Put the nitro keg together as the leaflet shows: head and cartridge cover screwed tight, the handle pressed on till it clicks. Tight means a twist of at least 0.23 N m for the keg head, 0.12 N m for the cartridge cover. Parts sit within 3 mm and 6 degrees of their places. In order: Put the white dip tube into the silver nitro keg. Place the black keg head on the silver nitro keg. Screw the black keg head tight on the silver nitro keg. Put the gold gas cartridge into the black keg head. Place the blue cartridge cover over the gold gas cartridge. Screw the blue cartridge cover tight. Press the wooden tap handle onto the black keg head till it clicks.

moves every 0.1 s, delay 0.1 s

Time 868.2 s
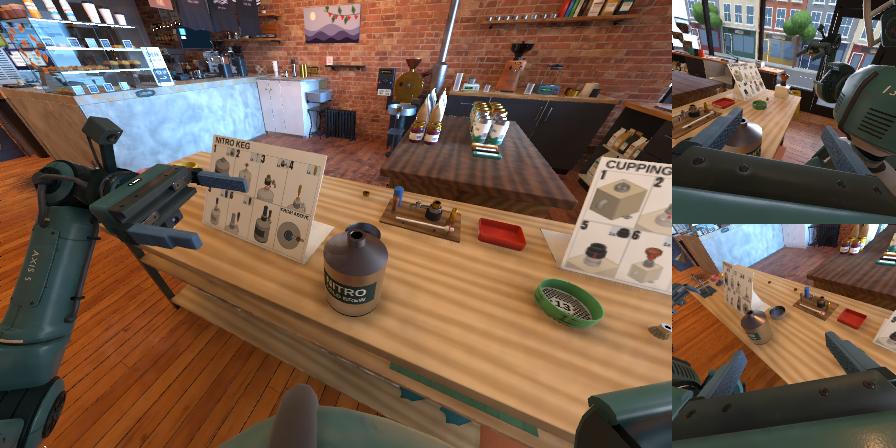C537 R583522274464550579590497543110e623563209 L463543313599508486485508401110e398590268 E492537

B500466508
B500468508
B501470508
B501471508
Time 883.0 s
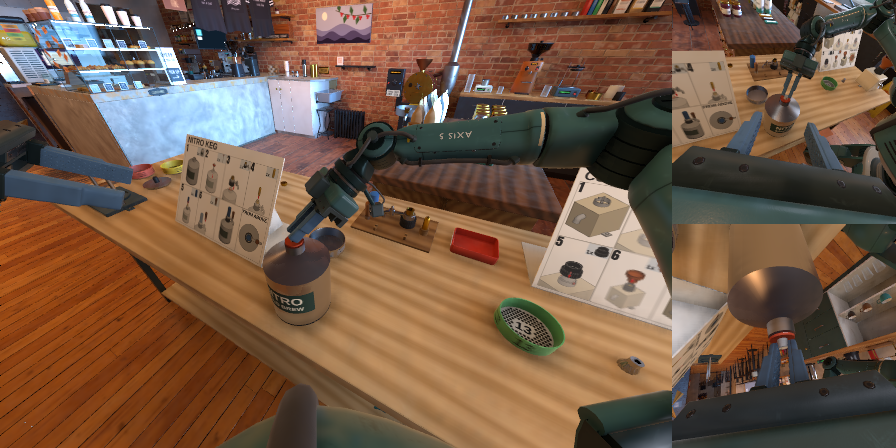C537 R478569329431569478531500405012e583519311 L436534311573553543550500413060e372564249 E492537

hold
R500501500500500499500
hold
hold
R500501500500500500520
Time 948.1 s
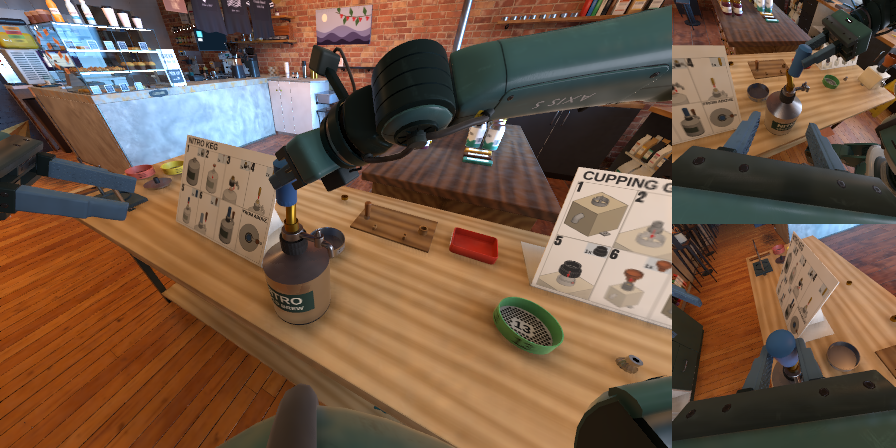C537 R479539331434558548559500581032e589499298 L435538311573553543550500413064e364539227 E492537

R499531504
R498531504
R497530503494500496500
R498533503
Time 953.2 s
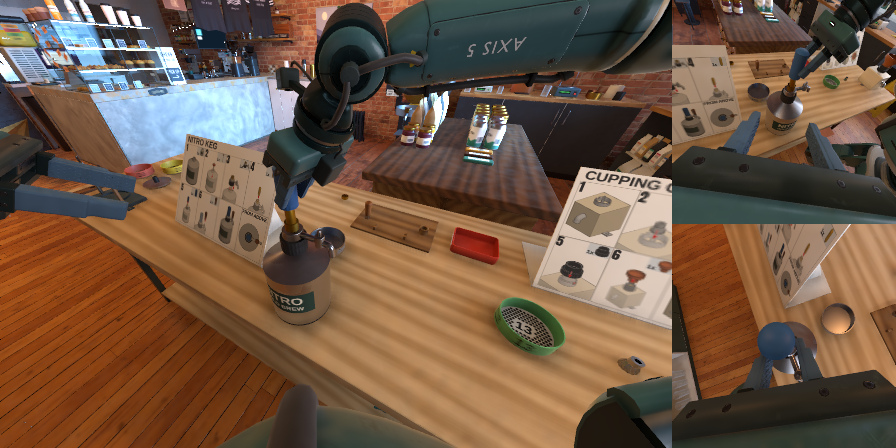C537 R480547329459586531560500580032e576495300 L435538311573553542550500413064e365539226 E492537

R500481500
R500488500
hold
hold
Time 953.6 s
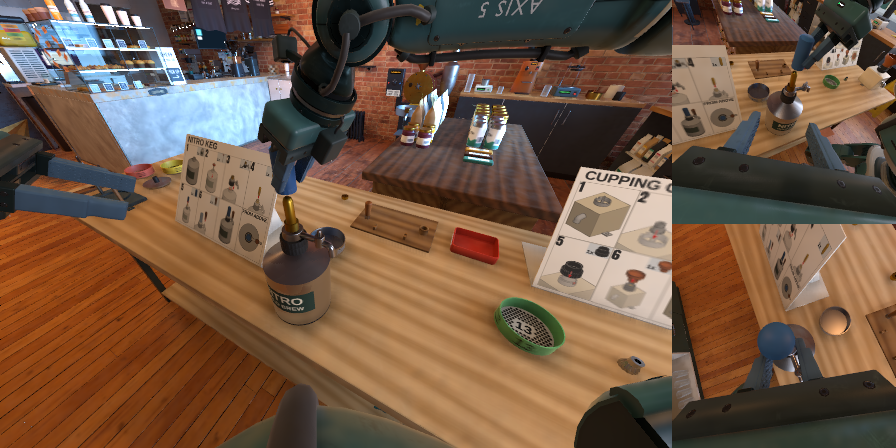C537 R480541329459586531560500580032e577494299 L435538311573553542550500413064e365539226 E492537

hold
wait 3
R500507501
R500514501
R500519500
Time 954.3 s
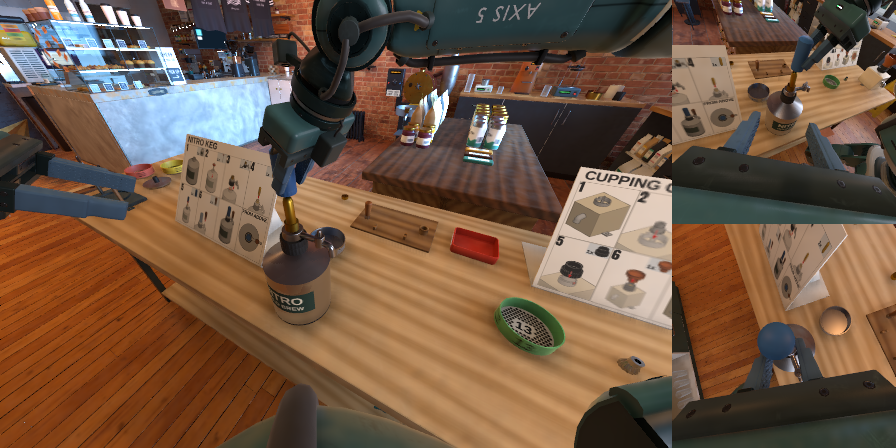C537 R480543330459586531560500580032e576494299 L435538311573553542550500413064e365539226 E492537

R500520499
R500521499
R501520499
R501517499
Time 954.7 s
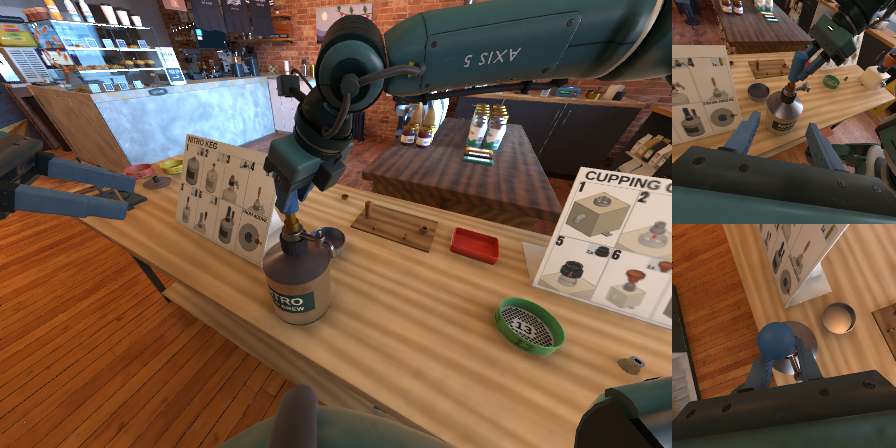C537 R480551329459586531560500580032e576496301 L435538311573553542550500413064e365539226 E492537

R500512500
R500506500
hold
hold
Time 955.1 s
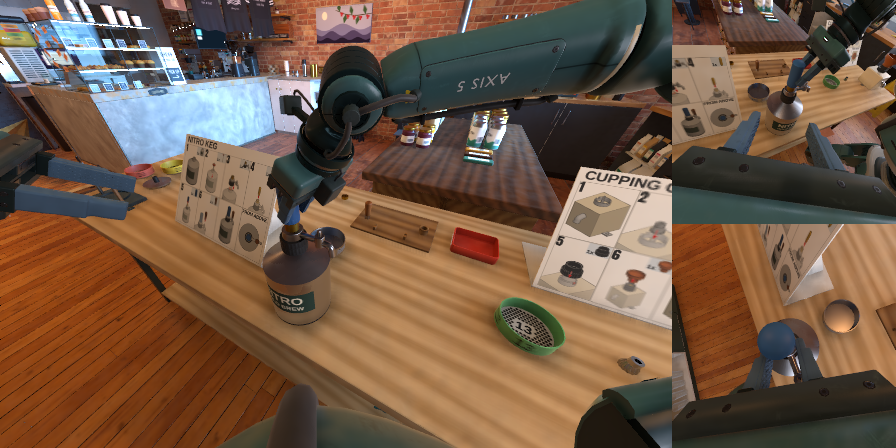C537 R481555329459586531560500580032e576498302 L435538311573553542550500413064e365539226 E492537

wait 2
R500502500
R500504501500500499500
R500506501
R500505500
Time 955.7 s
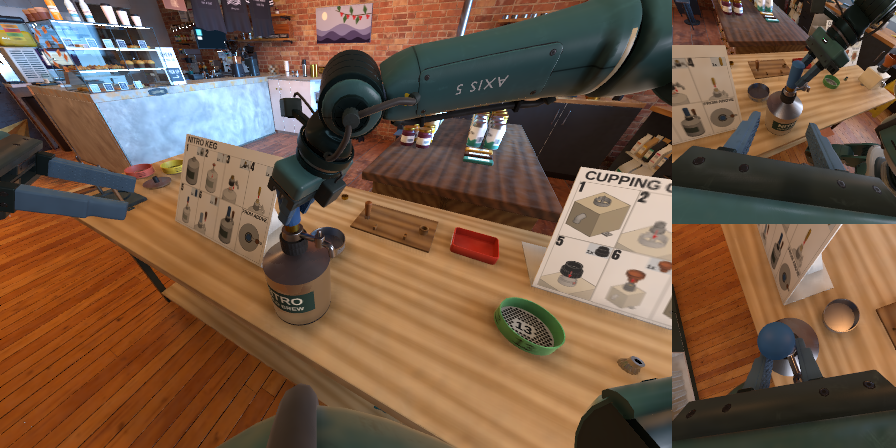C537 R481556329460586531560500580032e576498302 L435538311573553542550500413064e365539226 E492537

hold
R500501500
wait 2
R500503500
R500506500
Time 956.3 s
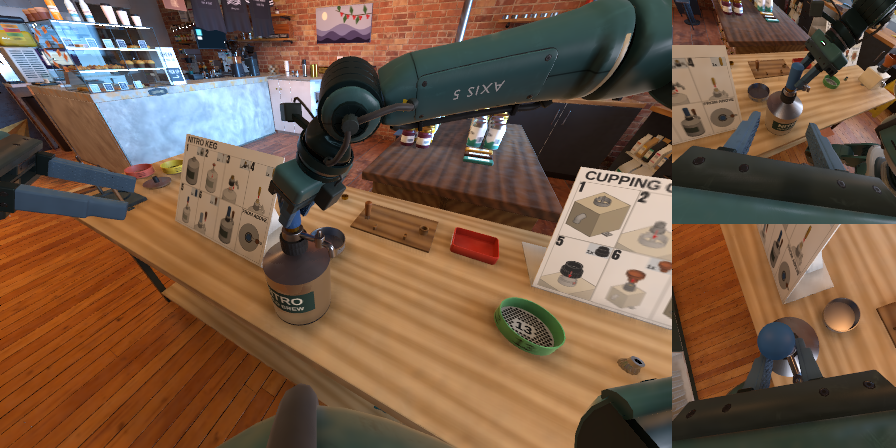C537 R481558329460586531560500580032e576498303 L435538311573553542550500413064e365539226 E492537

R500505500
hold
hold
R500501500500500500521
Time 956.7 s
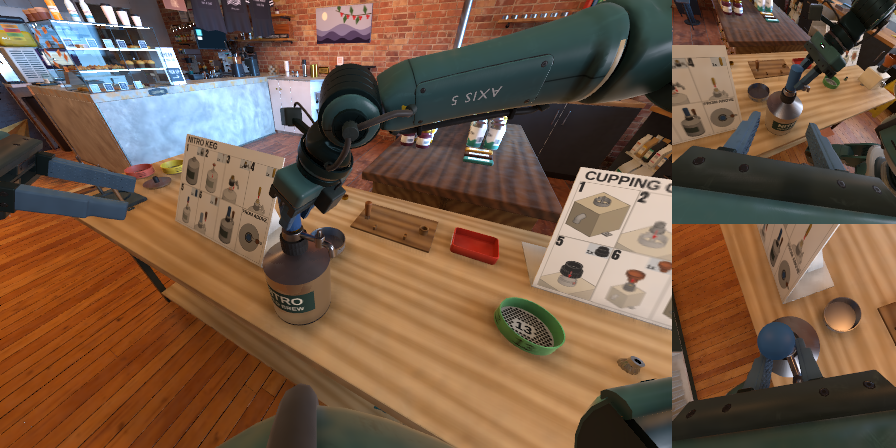C537 R481559329460586531560500580032e576499303 L435538311573553542550500413064e365539226 E492537

hold
R500501500
hold
hold
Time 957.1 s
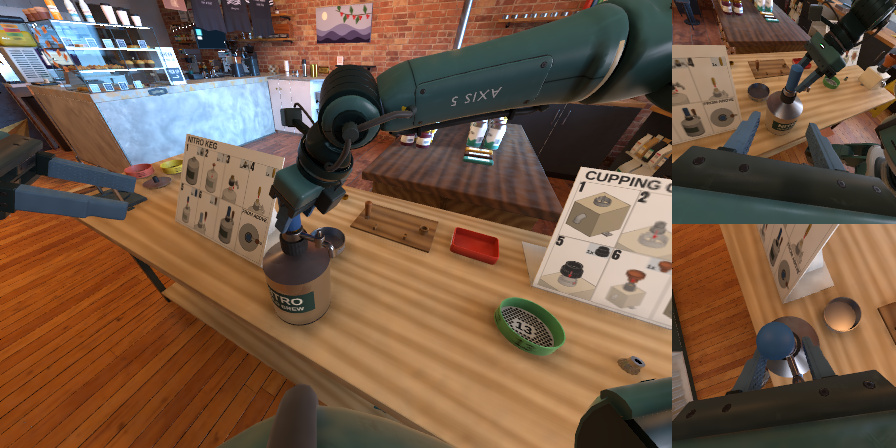C537 R481559329460586531560499580053e576499303 L435538311573553542550500413064e365539226 E492537

hold
R503493498e503494495
R508482494
R513471490 L503500501499500502482
R517467487501501500500 L509500504496499504500
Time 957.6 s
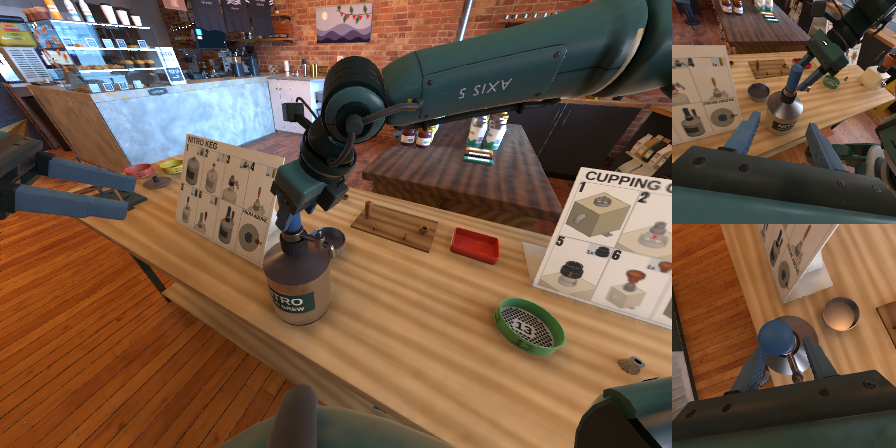C537 R482556328460586531560500580053e577497301 L435538311573553542550500413064e365539226 E492537

R523468487502503501500 L516500507494497508500
R531473489503506503500 L522500510491496511500e506481537
R533487504504508504493 L526500511490496513500
R528507528505509503500 L528499512489496514500
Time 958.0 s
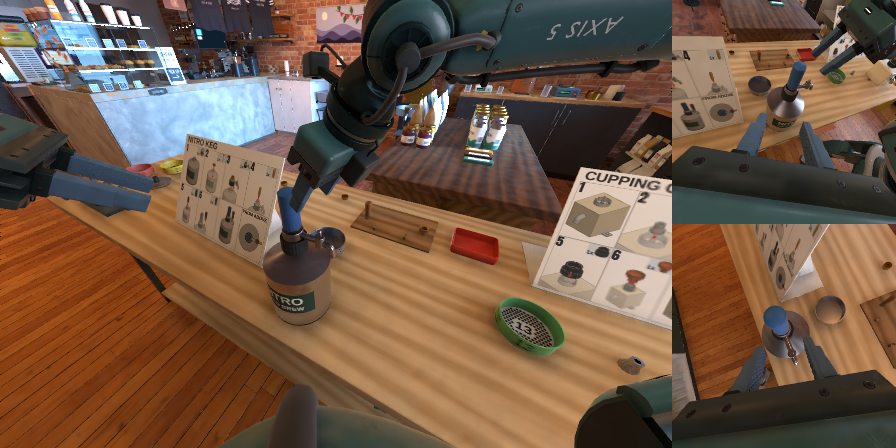C537 R492544323460585535564498577053e588494294 L441538314566563540553498415046e366535236 E492537

R522522547505509503500 L527501513489496515500
R519526553505509503500e508516507 L526501513489495514500
R519525552505509503500e505514507 L527501511490495514500
R519524551505509503500 L527501510490496514500
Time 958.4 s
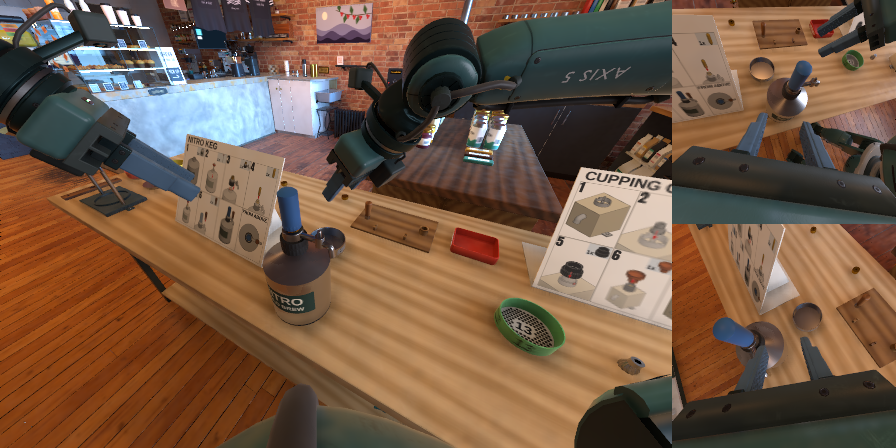C537 R501549339461580546573497568046e595500294 L452538319549581532558496419046e373523255 E492537

R519525551505509503500 L526503511489496514500
R520526552505508503500 L526504512489496514500e539472534
R519526551505508503500 L526505511490495514500
R519527550506509504500 L525506510490495514500
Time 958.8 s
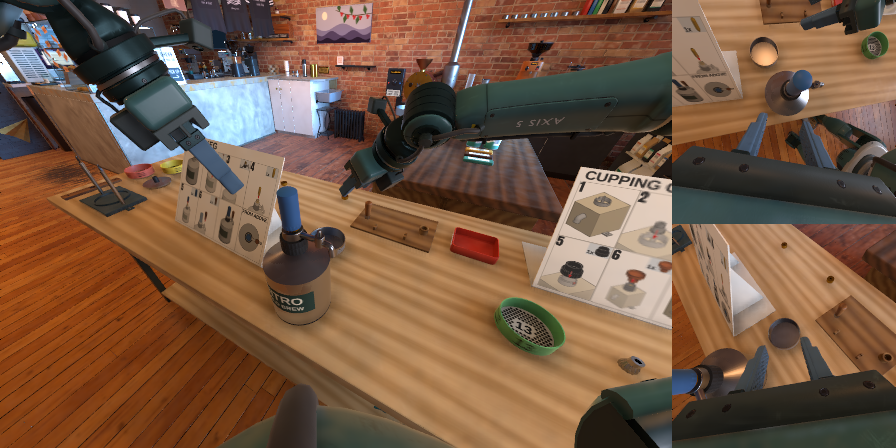C537 R509559360463575555581496559046e596507298 L463539324530593521564496423046e388512271 E492537

R518529549506509504500e495519513 L525508510490496514500
R518531548505508503500e492519514 L525509511489496514500
R517532547505508503500e491522515 L523508509491496512500
R517534545506509503500e490525516 L518506507493497509500
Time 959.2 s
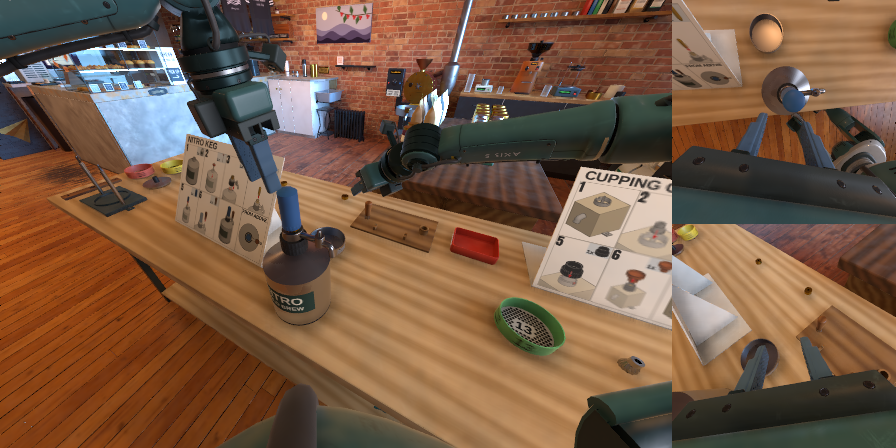C537 R516571381467569565588497548046e594515304 L473542328509599507570498428046e407504283 E492537

R516536544506509503500e488528516 L511504504495486506500
R515537542505508504500e487532516 L504502502498466502500
R514534538504507503500e487532514 L500500501500451500500
R511527530504506502500e488527511 L500499500500446500500
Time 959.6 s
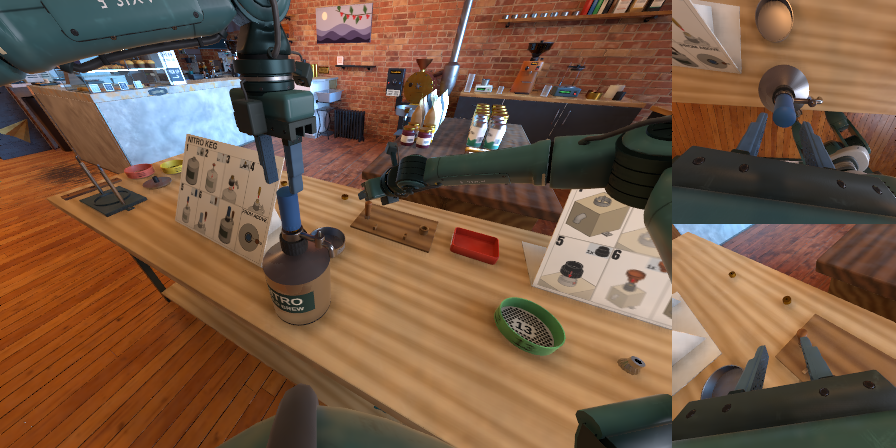C537 R523585399472562573593499537046e589526310 L478544331500600500585500447046e418502287 E492537

R507517519503504502500e492516506 L501500500499445500500
R503508509 L501500500499445500500
R501501503501501500500 L500499500500445500500
L499499499500445501500
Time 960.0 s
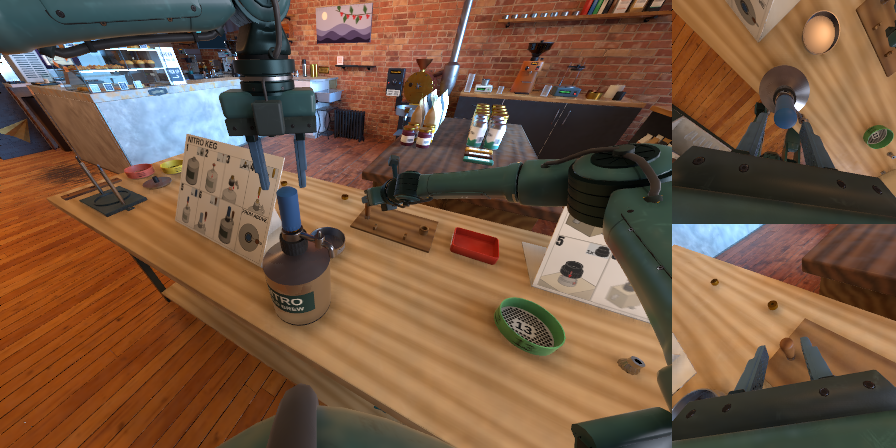C537 R526594408475559577595500531046e586534313 L478544331500600500598500522046e419498284 E492537

L500500500500444500500
L501500500499445500500e507486490
L500500500499445500500
L500499500500445500500
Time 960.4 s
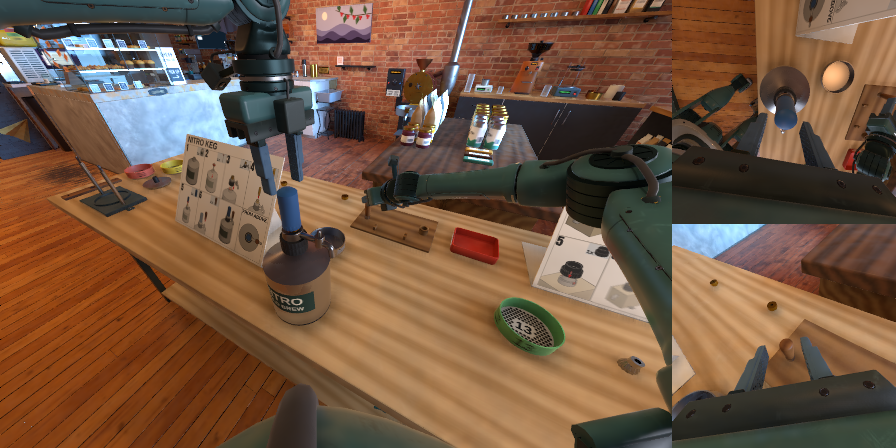C537 R526593408475559577595499531046e586534313 L478544331500600500553500585046e422492281 E492537

L500500500500453500500
L500500500500467500500
L500500500499482500500
hold
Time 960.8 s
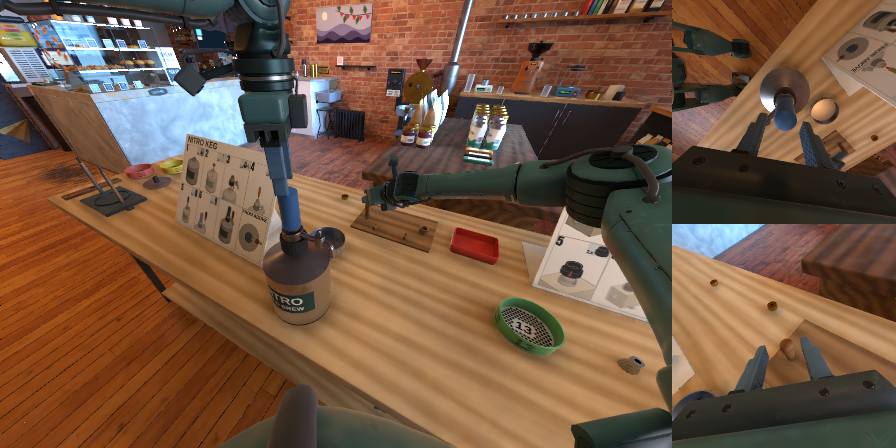C537 R526593408475559577595499531046e586534313 L478544331500600500490500599046e424488278 E492537

L500500500500499500500
hold
hold
hold
L502508502
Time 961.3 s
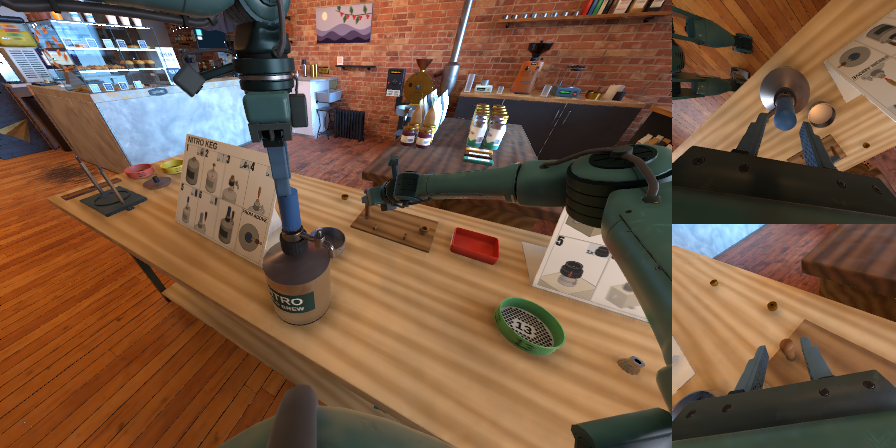C537 R526593408475559577595499531046e586534313 L478544331500600500484500599046e424488278 E492537

L503515503
L502519502
L500517501
L499511500
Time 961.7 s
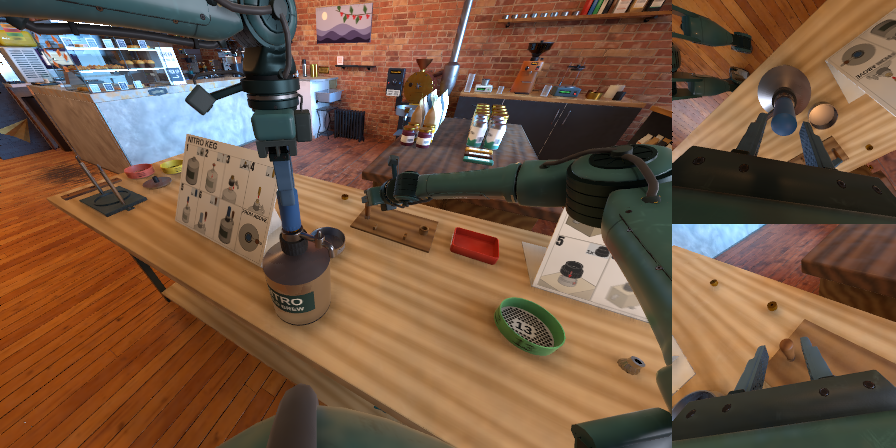C537 R526593408475559577595499531046e586534313 L479549331500600500484500599046e425489279 E492537

hold
hold
L500500500500500500478
hold
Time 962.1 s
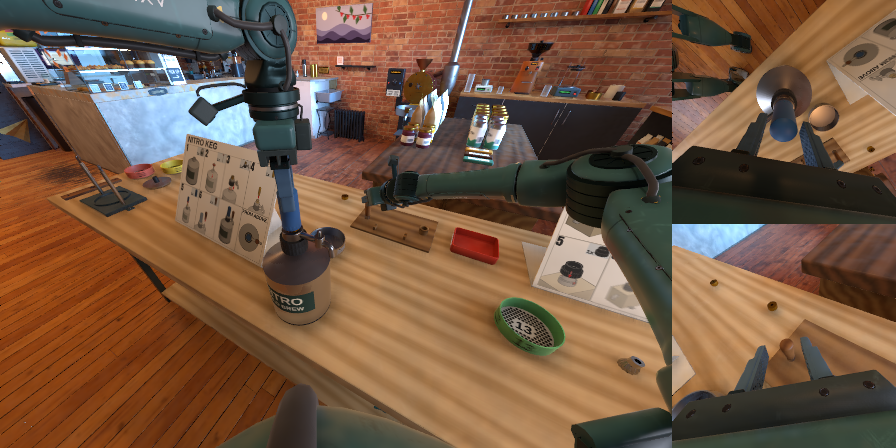C537 R526593408475559577595499531046e586534313 L479551331500600500484500599046e424490280 E492537

hold
hold
R499502500 L500500501500503500500
R498508504500500501500 L500500501500522500500
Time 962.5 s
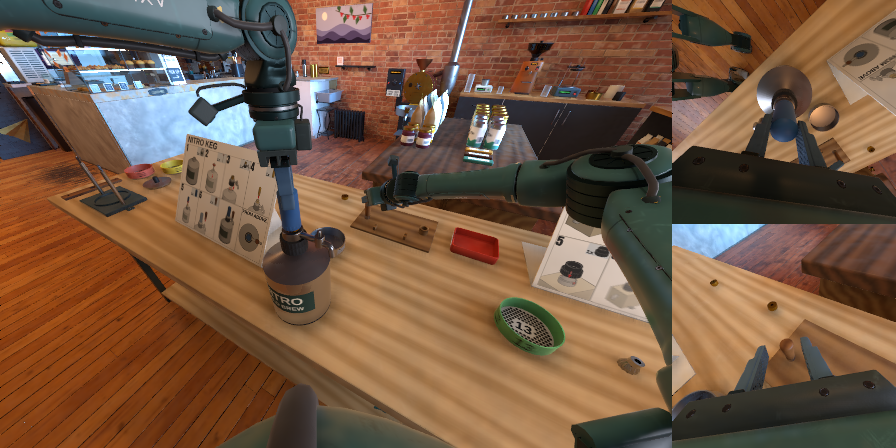C537 R526593408475559577595499531046e586534313 L479551331500600500484500599033e424490280 E492537

R498514507 L500500501500542500500
R498517509 L500500501501553500500
R498515508 L500500501501555500500
R497515507 L500500501501555500500e494511507
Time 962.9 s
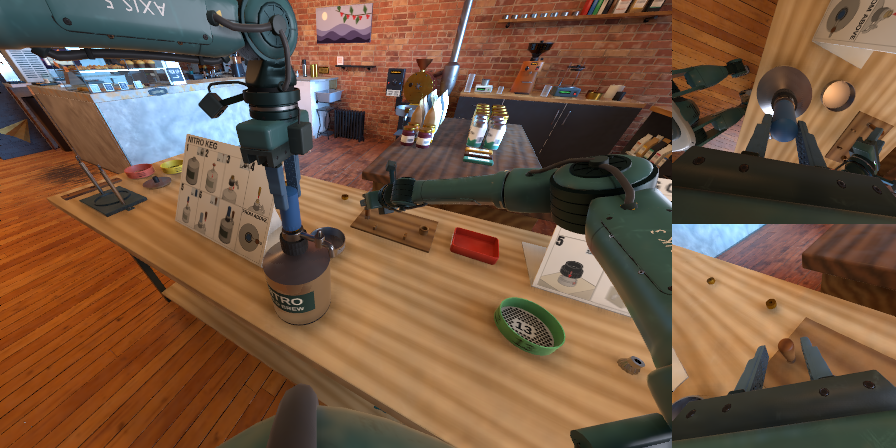C537 R525599411475559577595500531046e583537315 L479551331500600500542501591033e422494282 E492537

R497513506500500500464 L500500501501555499500
R499508504 L500501501501555499500
R500503502 L500501501501555499500
L500501501501555499500
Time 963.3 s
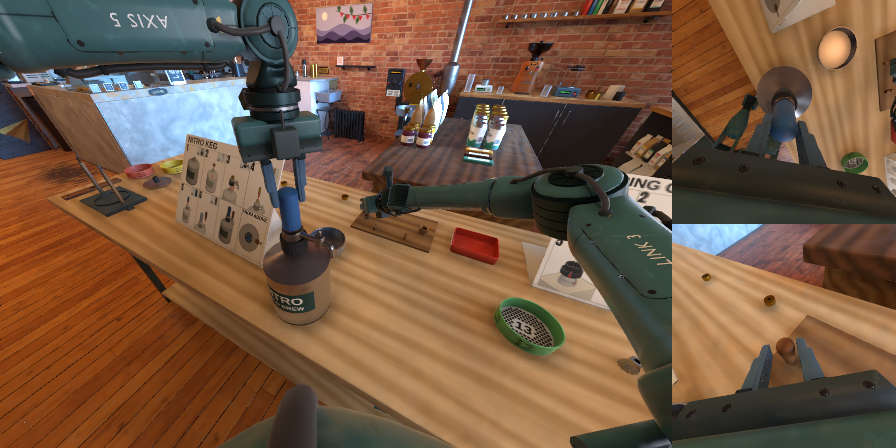C537 R525603413475559577595500531030e580541316 L479551331499600499594501534033e420499286 E492537

L500501501501555499500e496510505
L500501501501555499500
L500501501501555498500
L500501501500555498500
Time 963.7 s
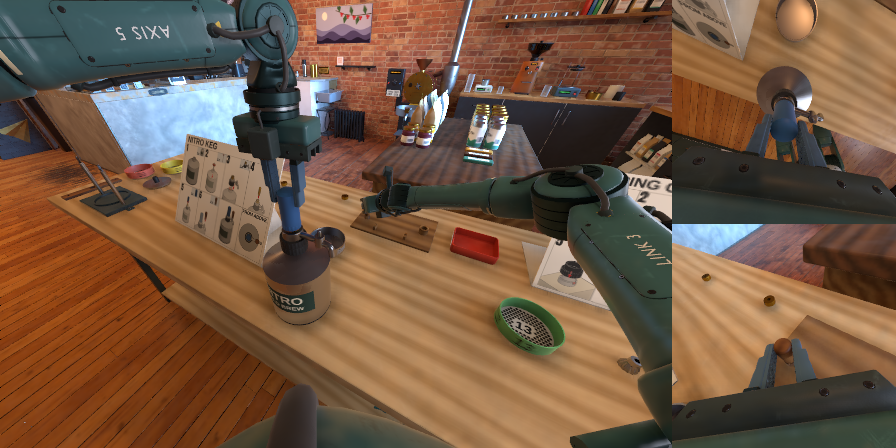C537 R524603413475558577595500531022e580541316 L479551331499600500590501457033e418503288 E492537

L500501501500555499500
L500501501500555499500e498509505
L500501501500555499500
L501501501500556499500
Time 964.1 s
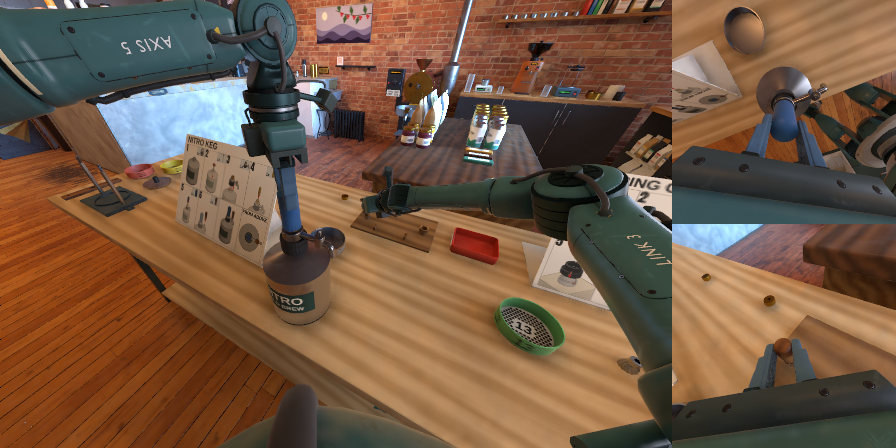C537 R525603413475558577595500531022e580541316 L479552331499600500533501406033e417508290 E492537

L501501501500555499500
L501501500500555499500
L500501500499555499500
L500501500499556499500e499508503
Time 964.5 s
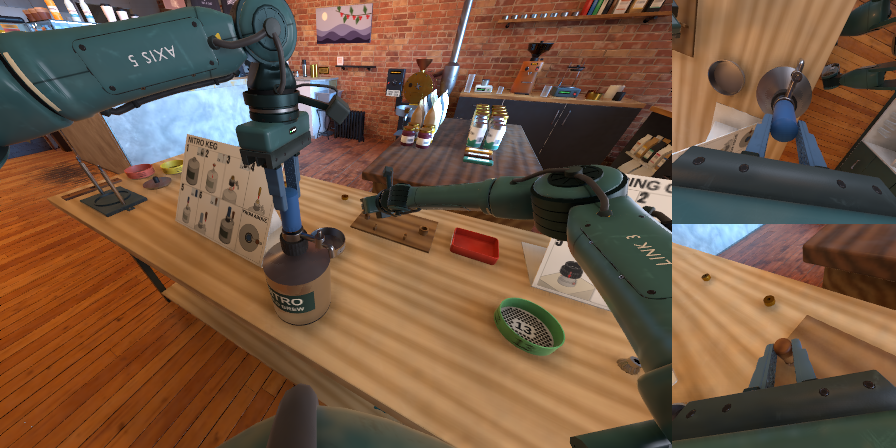C537 R525603413475559577595500531022e580541316 L479552331499600501457500410033e417512292 E492537

L500501500500555499500e500500500
L500501500500555499500e499497498
L500502500500553499500
L500502500500540499500
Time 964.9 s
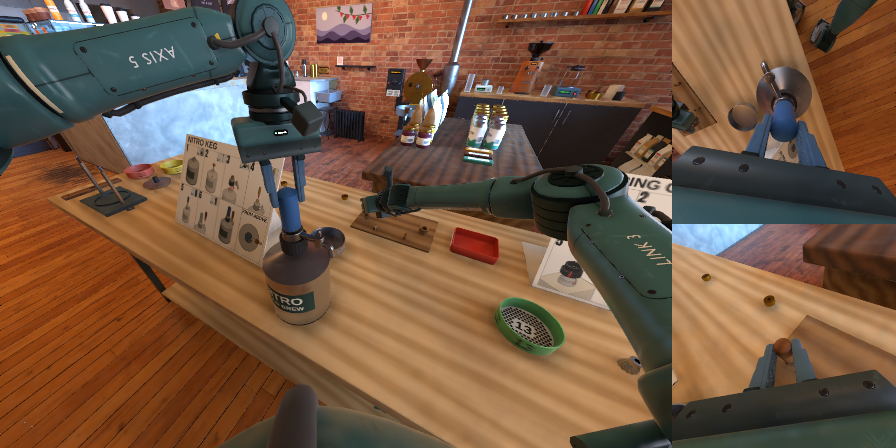C537 R524603413475558577595500531022e580541316 L479552331499600500405500468033e416513293 E492537

L500502500500525499500
L500502500500512499500
L500502500500504499514
L500502500500500499513
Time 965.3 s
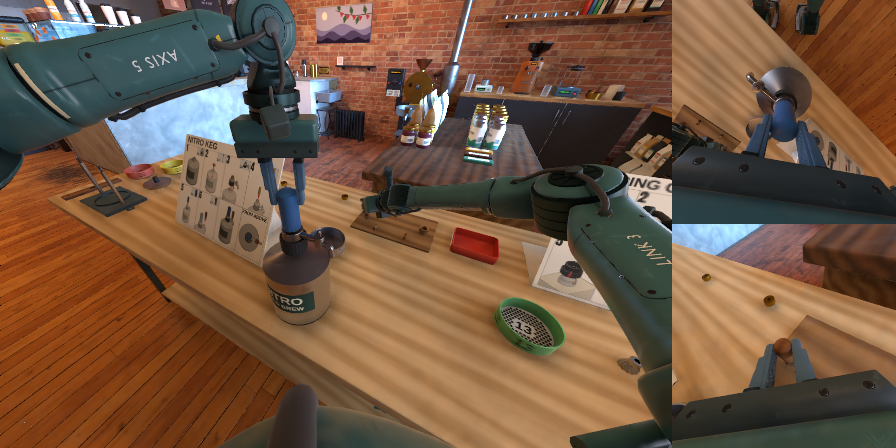C537 R525603413475558577595500531022e580541316 L479552331499600500400499499033e417515293 E492537

hold
hold
hold
hold
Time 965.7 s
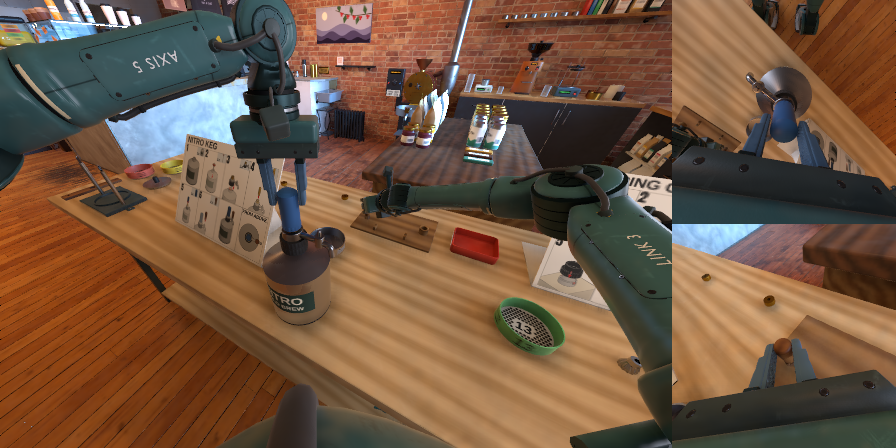C537 R525603413475558577595500531022e580541316 L479552331500600500400500499042e417515293 E492537

L500499500500497500500
L500498500499483500500
L500498500499467500500
L500499500500455500500e500490496
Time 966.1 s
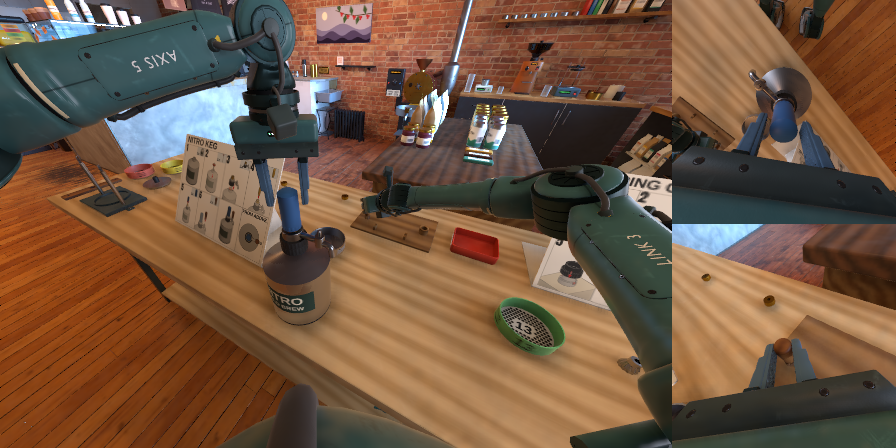C537 R525603413475558577595500531022e580541316 L479552331500600500401500484046e416515293 E492537

L500499500500449501500
L500499500500446500500
L500500500500446500500
L500500500500446500500
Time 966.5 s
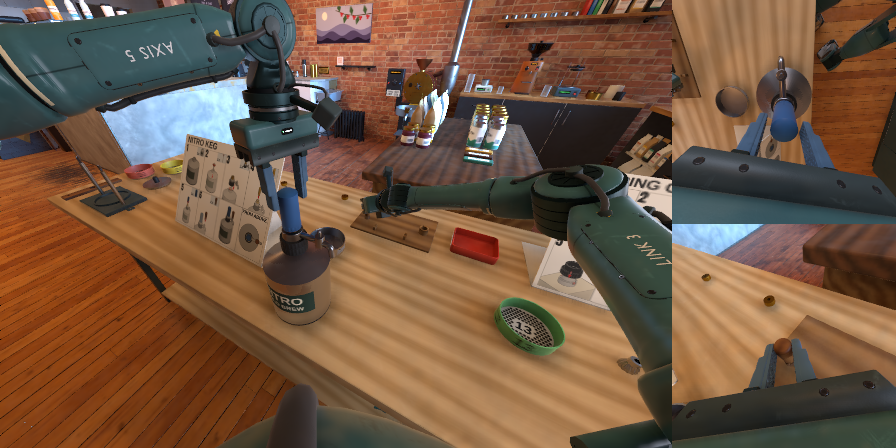C537 R525603413475558577595500531022e580541316 L479552331500600500437500422046e417511292 E492537

L501500500499446500500e502489495
L500500500499446500500
L500500501500446500500
L500500500500446500500
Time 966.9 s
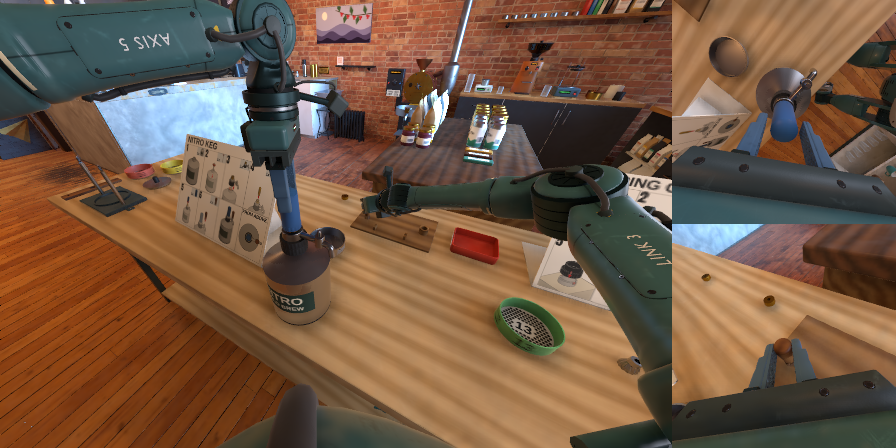C537 R525603413475558577595500531022e580541316 L479551331500600500510500400046e417507290 E492537

L500500500500446500500
L500499500499446500500e504487493
L500500501499446500500
L501499500500446501500
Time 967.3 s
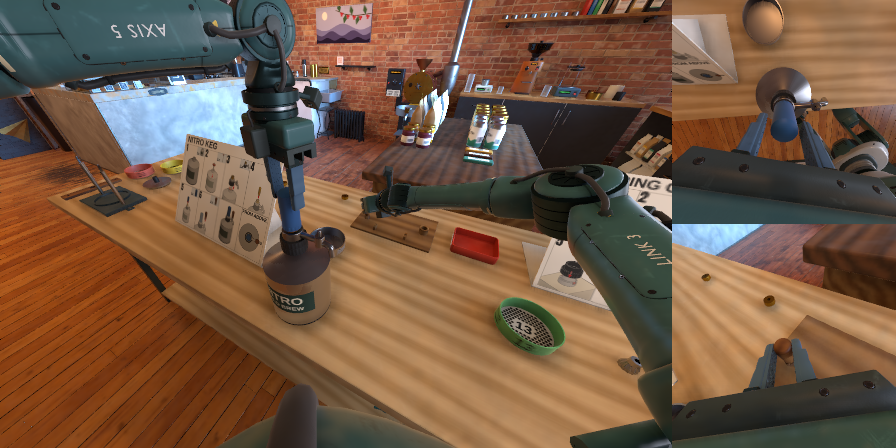C537 R525603413475558577595500531022e580541316 L479551331500600500577500436046e418502287 E492537

L501500500500446501500
L500500500500446500500
L500500501500446500500
L500500500499446500500e507486492
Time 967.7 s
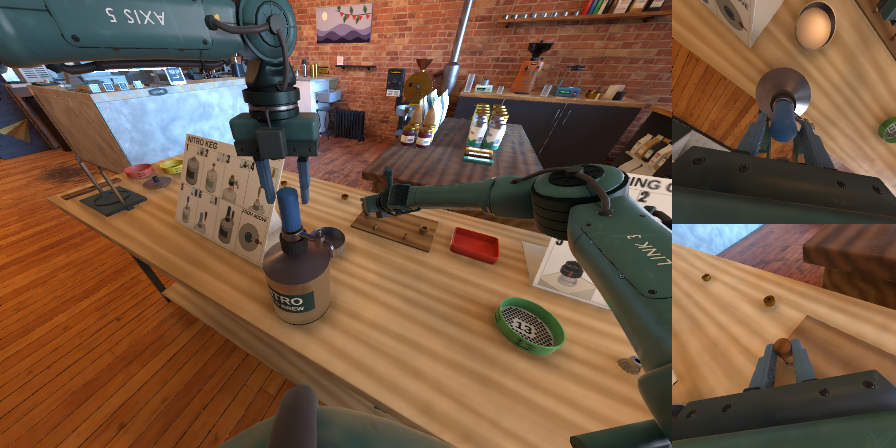C537 R525603413475558577595500531022e580541316 L479551331500600500600500508046e420498285 E492537

L500500500499446500500
L500499500500446500500
L500500500500447500500
L500500500500446500500
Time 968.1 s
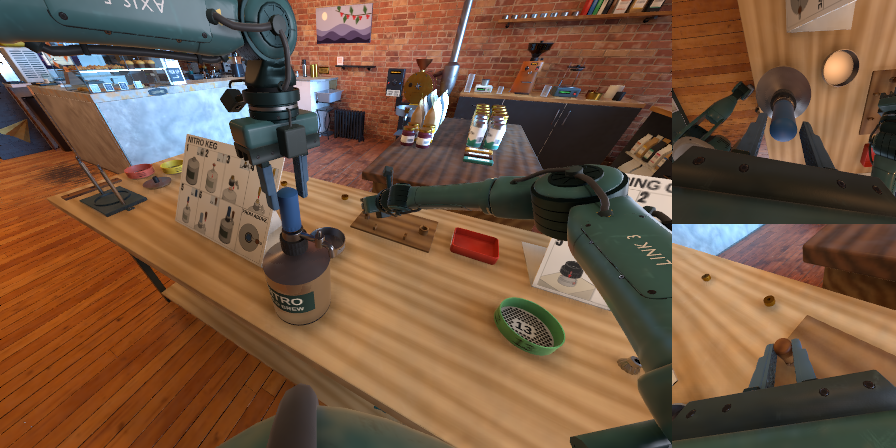C537 R525603413475558577595500531022e580541316 L479551331500600500566500575046e422492281 E492537

L500500500499448500500
L501499500499461500500
L500500501500476500500e508492494
L500500501500489500500
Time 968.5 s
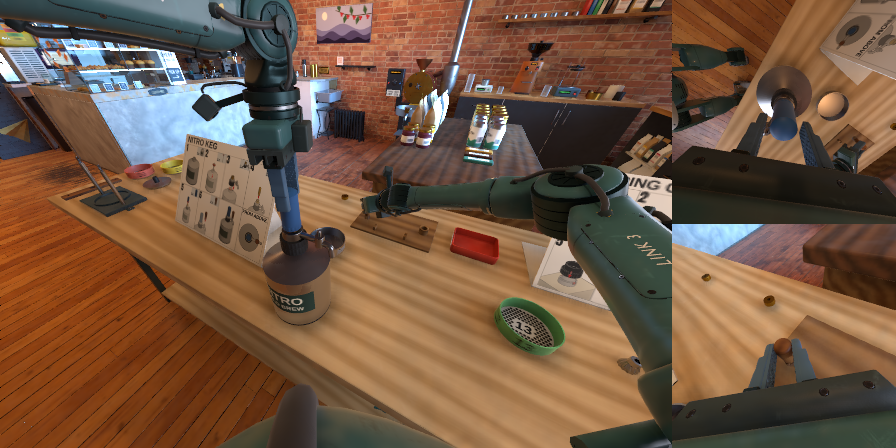C537 R525603413475558577595500531022e580541316 L479551331500600500508500600046e426488278 E492537

hold
L500500500
hold
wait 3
L499501499500500500478
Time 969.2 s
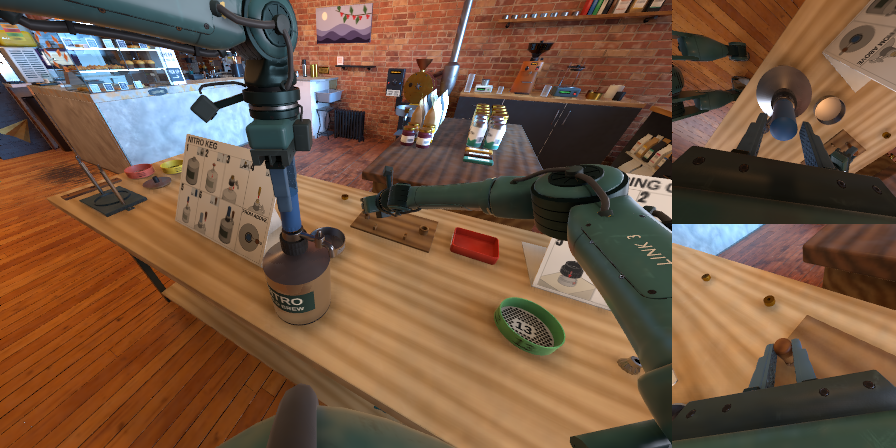C537 R525603413475558577595500531022e580541316 L479551331500600500502500600046e427487277 E492537

hold
hold
hold
R500499500 L500501500500503500500
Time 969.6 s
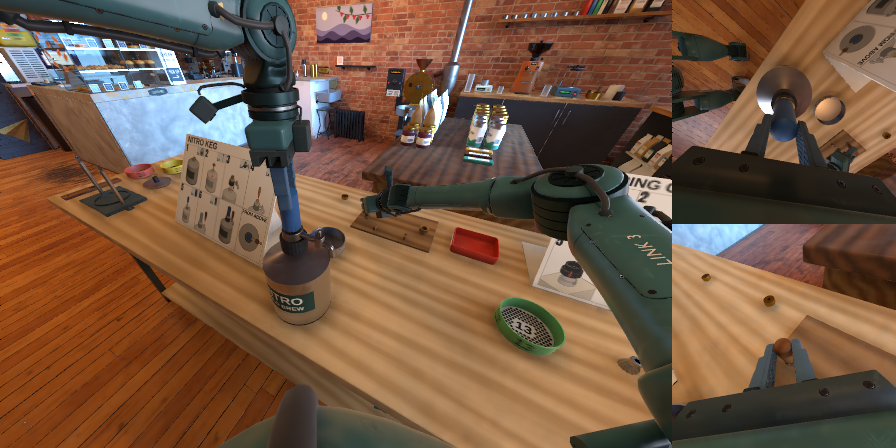C537 R525603413475558577595500531022e580541316 L478551331500600500502500600033e427487277 E492537

R500490500 L500501500500522500500
R500479500 L500501500501542500500
R500467501500499500500e502474497 L499501500501552500500
R500459500500498500500e506475495 L500501500501554500500
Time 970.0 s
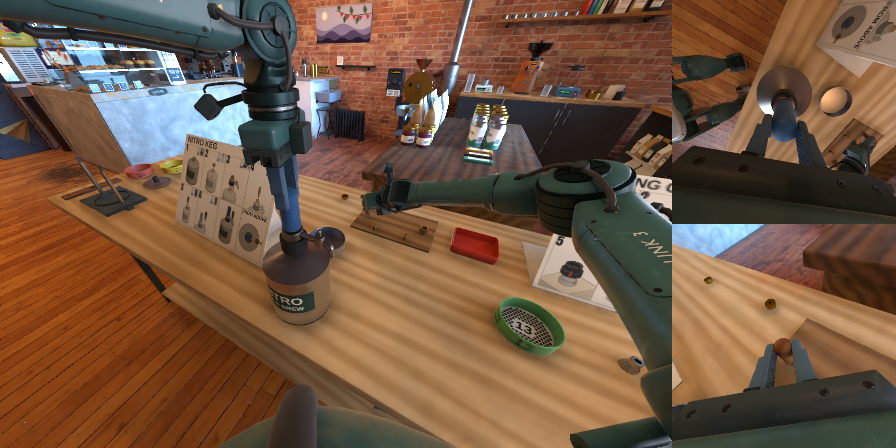C537 R525599413475558577595500531022e581538316 L479551331500600500531500595033e425489279 E492537

R500452494500497500500e514476491 L499501500501555500500
R502451485500497500500 L500501500501555500500
R504453474500497500500 L499501500501555499500
R506460463500497500500 L499501500501555499500
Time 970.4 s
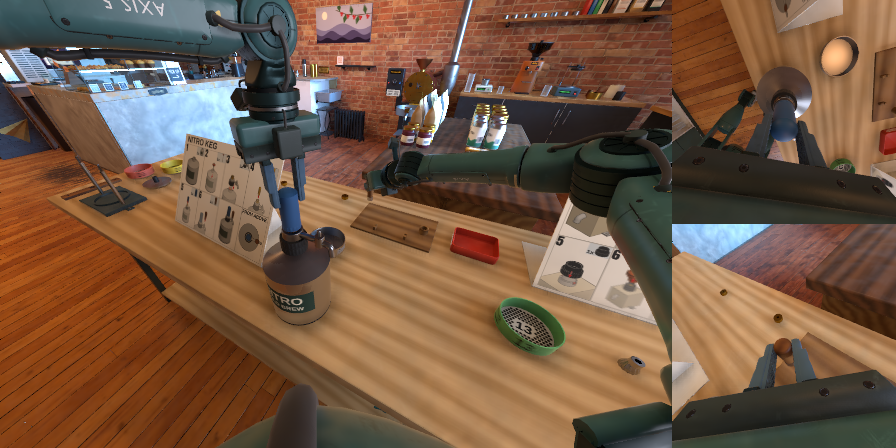C537 R525580410472558576594500534022e586528312 L478552331499600500589501545033e421494283 E492537

R507465456500496500500 L500501500501555499500
R508468454499496501500e533483471 L500501500501554499500e494511506
R507470453499497501500e531485470 L499501500500554499500
R508471453500497500500e529489470 L499501500500555499500
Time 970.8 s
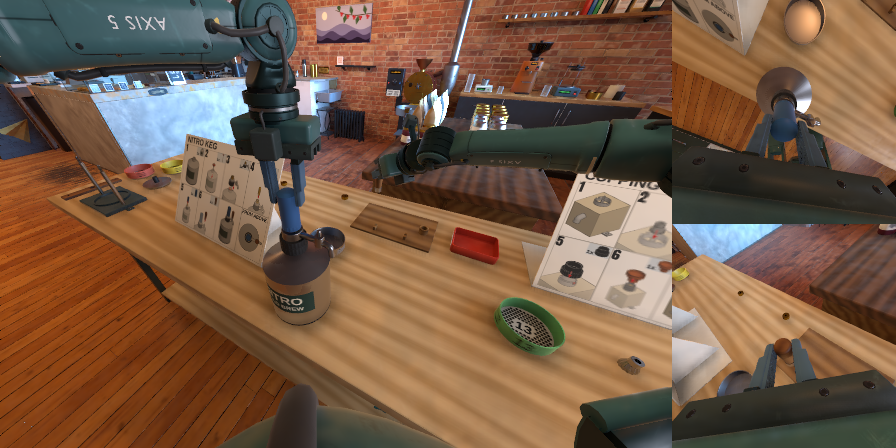C537 R528565393468558575592500539022e600520302 L478551331499600500595501469033e419500286 E492537

R508471453500497500500e528493469 L499502500500555499500
R508470453499496500500e526496469 L500502500500555499500
R508470453499496500500e524499469 L499502500500554499500
R507471455500497500500e521501471 L499502500500554499500
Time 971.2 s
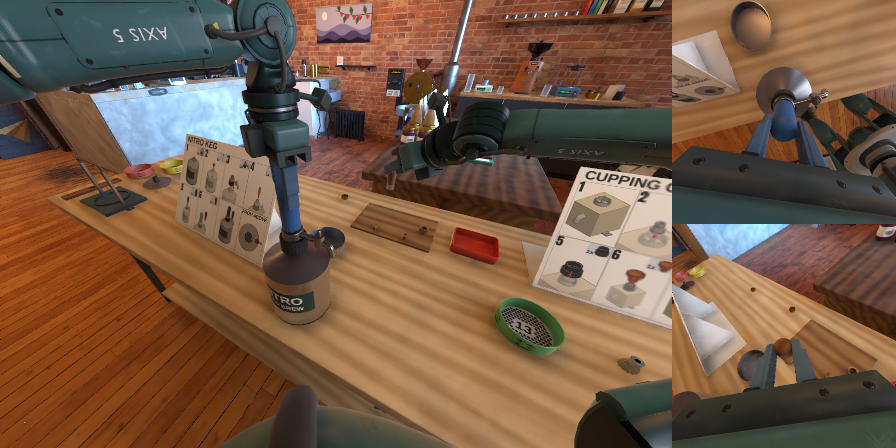C537 R532553373465558573590500543022e612517289 L479551331499600500545501411033e417504288 E492537

R506478464500498500500 L499502499500555499500
R504485475 L499502499500555500500
R502492488499499500500 L499502500500555500500e499509504
R500497496 L499502500500555500500
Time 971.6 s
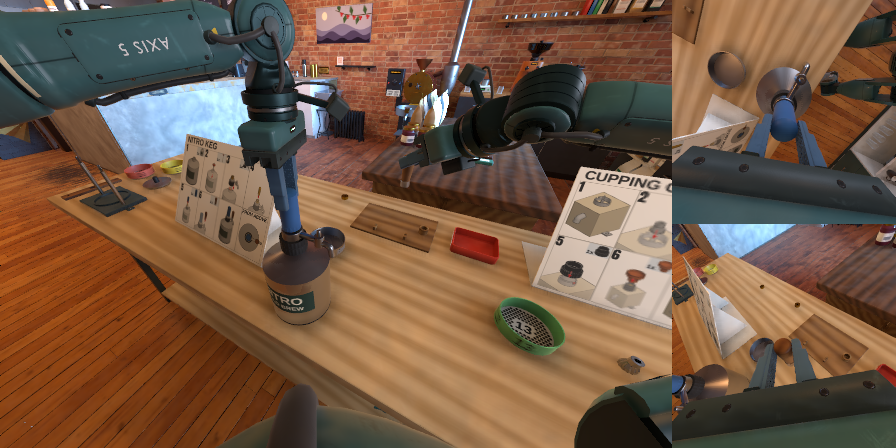C537 R535543358462558572589500546022e619518279 L478551331500600501469500405033e416509291 E492537

L499502499500555500500
L499502499500554500500
L499502499500555500500
L499502500500553500500e499507503
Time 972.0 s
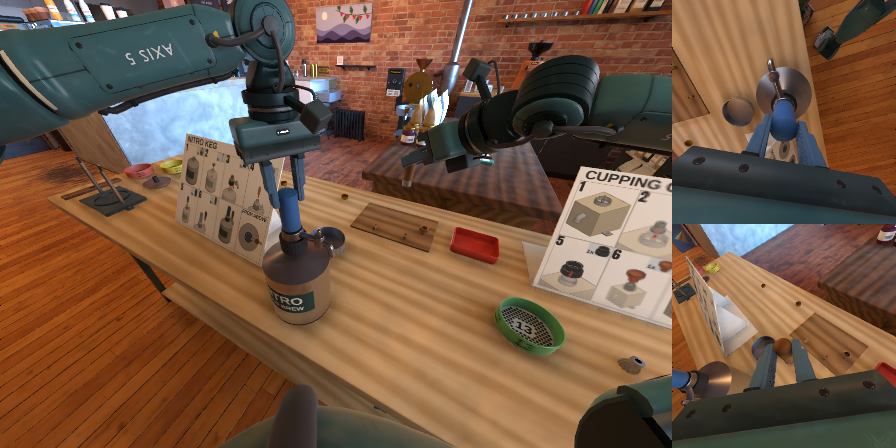C537 R535543357462559571588501547022e620518279 L479551331500600500411500454033e416513292 E492537

L499502500500540499500
L499502499500524499500e498499499
L499502499500511499500
L499502500500504500515
